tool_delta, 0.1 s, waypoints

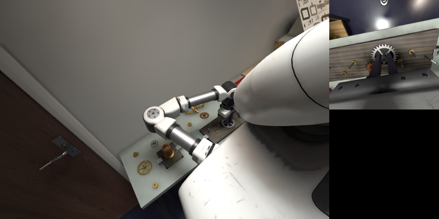R 178 705 547, 0 100 0, -83 0 -56, 17. Base. Camera 746, -18 68 71, 97 26 0

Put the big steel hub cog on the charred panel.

R500500499500500500512 B500500500
